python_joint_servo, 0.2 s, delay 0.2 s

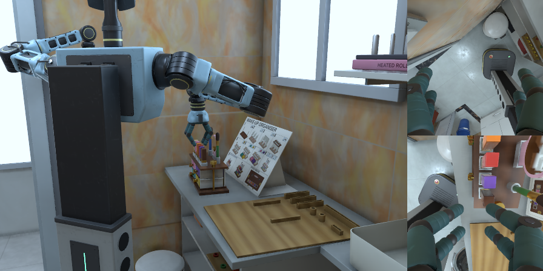R joints 53 50 -66 124 -114 98 -57, 380 -161 227, 2 -1 -100, 57 -82 2, 29, tips 18 -23 131, 19 22 131, -19 22 131, -19 -23 131. L joints 148 82 -122 122 110 -107 131, 353 335 451, 0 0 -100, 0 -100 0, 112, tips 19 66 131, 19 -66 131, -19 -66 131, -19 66 131. Torso joints 859. Base. Camera -952 -696 568, 91 35 -21, 36 -93 -1
right.servo_j([0.928, 0.872, -1.160, 2.164, -1.987, 1.703, -1.003])
right.gripper.move(0.029)
right.move_thumb(0.018, -0.023, 0.131)
right.move_index(0.019, 0.022, 0.131)
right.move_middle(-0.019, 0.022, 0.131)
right.move_ring(-0.019, -0.023, 0.131)
left.servo_j([2.575, 1.428, -2.128, 2.130, 1.921, -1.872, 2.288])
left.gripper.move(0.112)
left.move_thumb(0.019, 0.066, 0.131)
left.move_index(0.019, -0.066, 0.131)
left.move_middle(-0.019, -0.066, 0.131)
left.move_ring(-0.019, 0.066, 0.131)
torso.move(0.859)
base.move(0.000, 0.000, 0.000)

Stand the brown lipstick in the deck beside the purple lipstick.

right.servo_j([1.011, 0.746, -1.190, 2.131, -1.952, 1.759, -1.211])
right.gripper.move(0.080)
right.move_thumb(0.018, -0.048, 0.131)
right.move_index(0.019, 0.048, 0.131)
right.move_middle(-0.019, 0.048, 0.131)
right.move_ring(-0.019, -0.048, 0.131)
